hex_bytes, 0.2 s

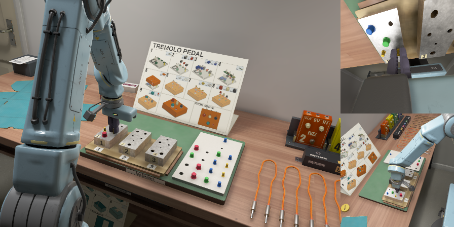R -154 498 801, 0 100 1, 92 0 -40, 5. Base. Camera 1441, 3 47 88, 100 -6 0

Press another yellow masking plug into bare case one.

7FB7FC7D3800800800FFF800800800
